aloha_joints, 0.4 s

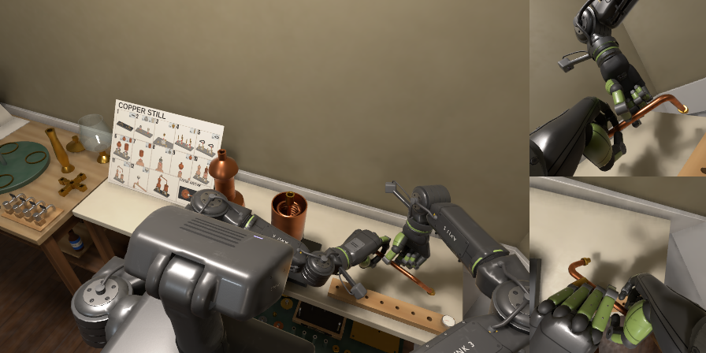R joints 107 44 -111 82 -72 88 -113, 479 -246 120, -60 34 -72, 59 -42 -69, 15, tips 17 26 106, 17 69 108, 6 43 73, -10 41 63, -21 39 57. L joints 82 0 -104 92 -4 -58 110, 513 -224 112, 48 -48 -74, -70 30 -65, 0, tips 18 -36 106, 19 -57 107, 6 -45 62, -10 -43 56, -22 -42 51. Torso joints 408. Base. Camera -141 -159 909, 69 29 -67, 39 -92 1
[1.430, 0.000, -1.811, 1.610, -0.065, -1.007, 1.921, 0.00, 0.018, -0.036, 0.106, 0.019, -0.057, 0.107, 0.006, -0.045, 0.062, -0.010, -0.043, 0.056, -0.022, -0.042, 0.051, 1.862, 0.772, -1.939, 1.427, -1.260, 1.536, -1.975, 0.16, 0.017, 0.026, 0.106, 0.017, 0.069, 0.108, 0.006, 0.043, 0.073, -0.010, 0.041, 0.063, -0.021, 0.039, 0.057, 0.408, 0.000, 0.000, 0.000]

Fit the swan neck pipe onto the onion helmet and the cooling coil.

[1.431, 0.001, -1.810, 1.611, -0.065, -1.007, 1.922, 0.00, 0.019, -0.045, 0.101, 0.020, -0.048, 0.102, 0.006, -0.046, 0.062, -0.011, -0.042, 0.057, -0.022, -0.042, 0.051, 1.865, 0.764, -1.935, 1.401, -1.256, 1.548, -1.991, 0.16, 0.017, 0.026, 0.106, 0.017, 0.068, 0.108, 0.006, 0.043, 0.074, -0.010, 0.040, 0.066, -0.021, 0.039, 0.059, 0.408, 0.000, 0.000, 0.000]
